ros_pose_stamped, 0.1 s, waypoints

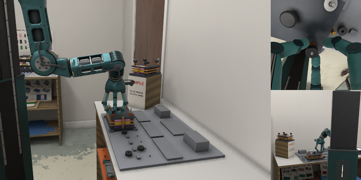R 327 181 99, 0 -1 -100, 26 -96 0, 32, tips 0 -23 152, 21 12 152, -22 13 153. Base. Camera 568 -718 425, -16 96 -24, 98 17 3
pose: {position: {x: 0.3271, y: 0.1810, z: 0.0993}, orientation: {x: 0.991, y: 0.134, z: -0.002, w: 0.003}}
gripper: {position: 0.0320}
thumb: {thumb_x: 0.0000, thumb_y: -0.0233, thumb_z: 0.1517}
index: {index_x: 0.0206, index_y: 0.0119, index_z: 0.1525}
middle: {middle_x: -0.0223, middle_y: 0.0129, middle_z: 0.1531}
base: {forward: 0.0000, left: 0.0000, turn_left: 0.000}

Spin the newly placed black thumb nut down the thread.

pose: {position: {x: 0.3172, y: 0.1914, z: 0.0994}, orientation: {x: 0.991, y: 0.132, z: -0.002, w: 0.001}}
gripper: {position: 0.0308}
thumb: {thumb_x: 0.0000, thumb_y: -0.0247, thumb_z: 0.1528}
index: {index_x: 0.0204, index_y: 0.0118, index_z: 0.1529}
middle: {middle_x: -0.0203, middle_y: 0.0119, middle_z: 0.1524}
base: {forward: -0.0002, left: 0.0000, turn_left: 0.001}
